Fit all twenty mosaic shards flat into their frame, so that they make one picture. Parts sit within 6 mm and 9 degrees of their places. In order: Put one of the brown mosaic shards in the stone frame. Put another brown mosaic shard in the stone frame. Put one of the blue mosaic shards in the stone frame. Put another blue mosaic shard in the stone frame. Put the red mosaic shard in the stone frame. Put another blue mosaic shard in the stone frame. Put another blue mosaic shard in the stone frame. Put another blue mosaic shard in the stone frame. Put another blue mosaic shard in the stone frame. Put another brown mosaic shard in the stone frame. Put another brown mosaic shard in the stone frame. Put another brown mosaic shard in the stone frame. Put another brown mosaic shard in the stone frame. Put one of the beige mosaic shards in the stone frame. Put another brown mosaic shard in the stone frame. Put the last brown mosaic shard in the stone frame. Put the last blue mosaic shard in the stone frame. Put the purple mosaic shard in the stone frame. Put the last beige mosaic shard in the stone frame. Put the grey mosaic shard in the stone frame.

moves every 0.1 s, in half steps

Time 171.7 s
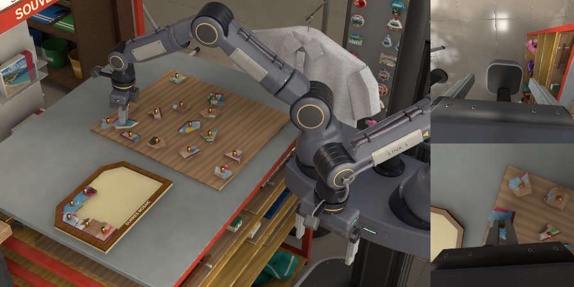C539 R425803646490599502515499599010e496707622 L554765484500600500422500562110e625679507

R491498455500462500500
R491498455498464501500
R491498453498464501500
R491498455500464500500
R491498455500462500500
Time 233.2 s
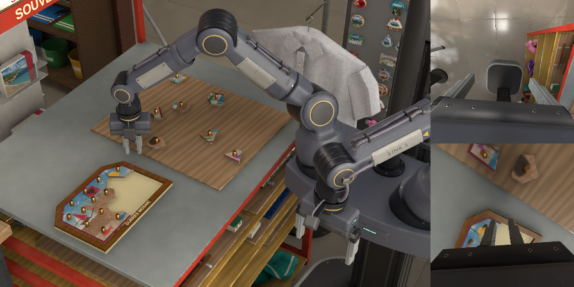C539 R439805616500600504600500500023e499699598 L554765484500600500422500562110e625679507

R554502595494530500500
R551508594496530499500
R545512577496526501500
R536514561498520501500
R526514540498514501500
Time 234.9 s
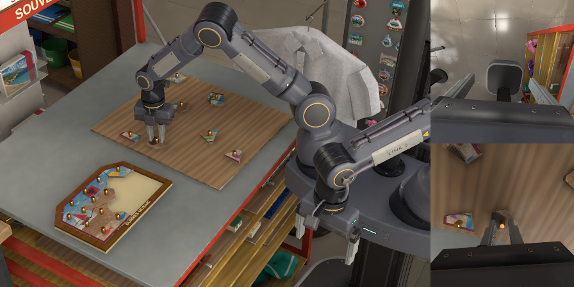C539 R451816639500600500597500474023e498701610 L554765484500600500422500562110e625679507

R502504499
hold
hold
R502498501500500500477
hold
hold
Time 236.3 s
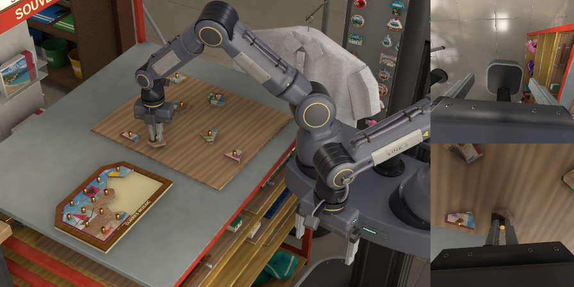C539 R451813638500600500597500475010e500699610 L554765484500600500422500562110e625679507

R496450487500476500500
R494462479500468500500
R495478474500464500500
R495488474500462500500
R493490475500462500500
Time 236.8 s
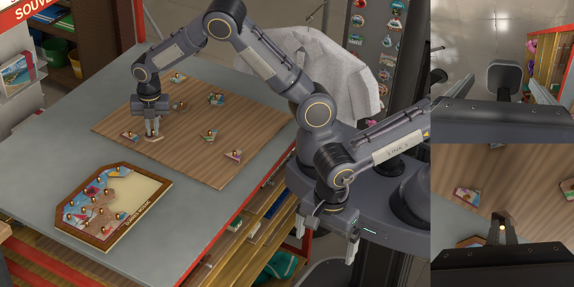C539 R449805633500600500600500505010e504695609 L554765484500600500422500562110e625679507

R493492477500464500500
R493494475500464500500
R495494474500462500500
R495496474498462501500
R493496475498462501500
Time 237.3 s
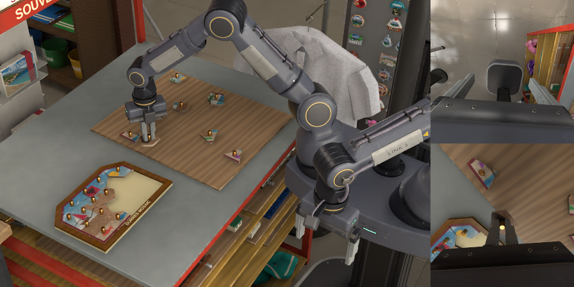C539 R447803626500600500592500540010e504694609 L554765484500600500422500562110e625679507

R493496475500464500500
R495498474501462502500
R495498474501462502500
R495498474500462500500
R493498475500462500500
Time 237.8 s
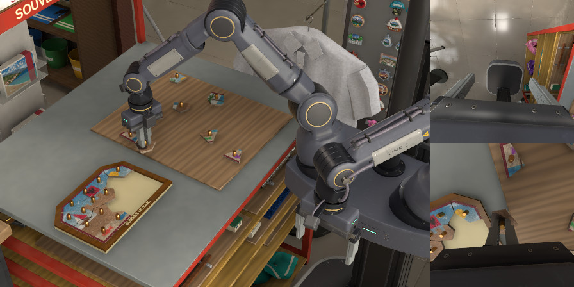C539 R444803619500600500572500570010e504694608 L554765484500600500422500562110e625679507

R493498475500462500500
R495498474500462500500
R495498474500464500500e495504505
R493498477500464500500
R493498477500462500500
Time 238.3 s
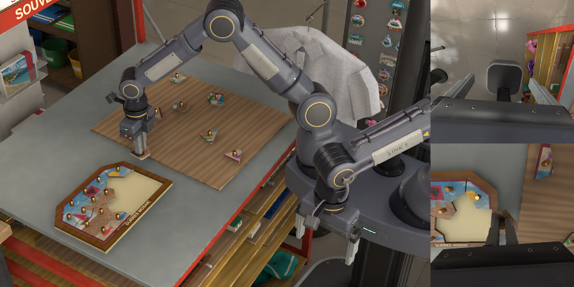C539 R442803612500600500542500591010e503695609 L554765484500600500422500562110e625679507

R495498474500462500500
R495498474500462500500
R495496474500462500500
R493496477500464500500
R493498475500462500500
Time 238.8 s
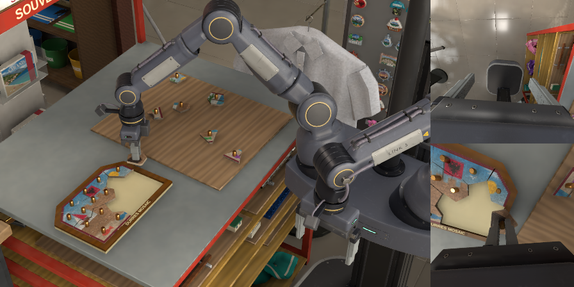C539 R440803605500600500507500600010e502696608 L554765484500600500422500562110e625679507

R495498474500462500500
R495498474499462502500
R493498475499464502500
R493498475500462500500
R495498474500462500500
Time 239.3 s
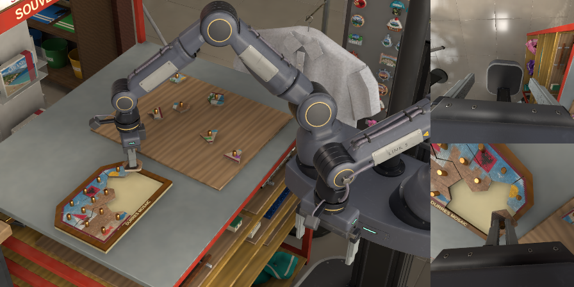C539 R437803598500600500471500596010e500698607 L554765484500600500422500562110e625679507

R495498474500462500500
R495498474500462500500
R495498474500462500500
R493498475500462500500
R493498475500464500500
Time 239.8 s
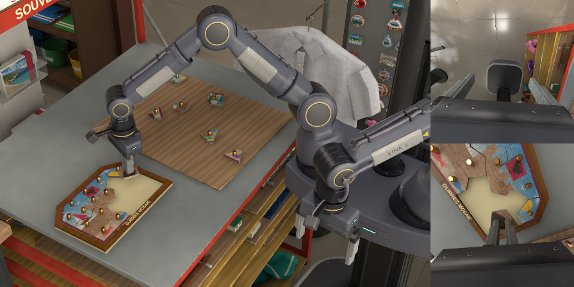C539 R435804591500600500439500579010e498700606 L554765484500600500422500562110e625679507

R495500474500462500500
R495500474501462502500
R493500477501464502500
R493502475500462500500
R495504474500462500500
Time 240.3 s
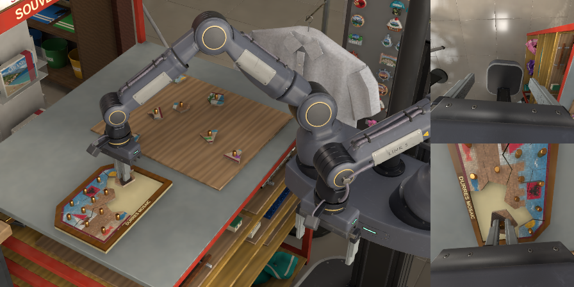C539 R433804584500600500415500552010e495703605 L554765484500600500422500562110e625679507

R495502476500462500500
R495502474500462500500
R493506475500462500500
R495508474498462501500
R495508476500462500500
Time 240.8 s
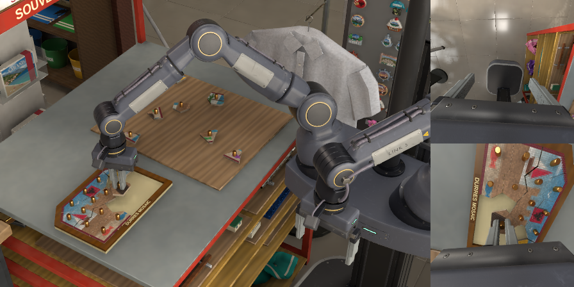C539 R430807577500600500402500518010e492707603 L554765484500600500422500562110e625679507

R493510477501466502500
R493512477501468502500
R498508484500476500500
R500504492500486500500
R501500498
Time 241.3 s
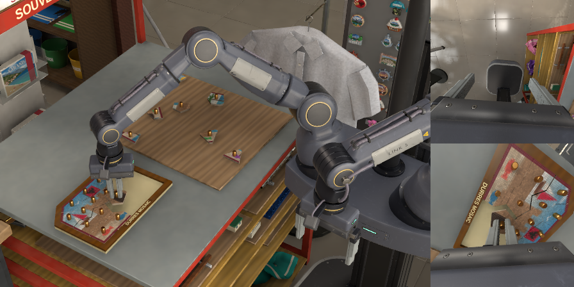C539 R429809572500600500400500493010e490711601 L554765484500600500422500562110e625679507

R502498499498498501500
hold
hold
R502508499
R502518499502502499500
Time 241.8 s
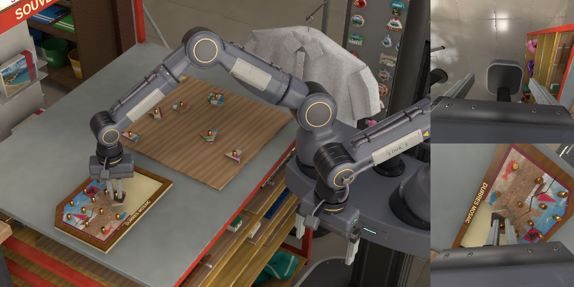C539 R429810572500600500400500492010e489711602 L554765484500600500422500562110e625679507

R502522501
R502522501
R502516499
R499510498
R499504498
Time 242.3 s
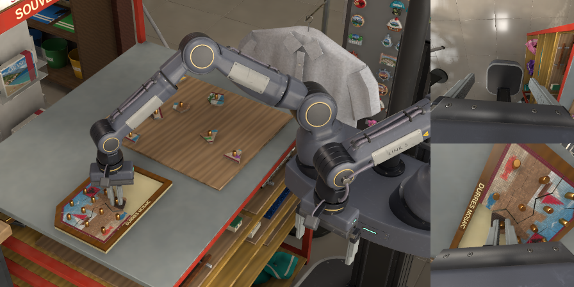C539 R428816572500600500400500493010e488714600 L554765484500600500422500562110e625679507

R502504499500500500512
hold
R502498501
hold
hold
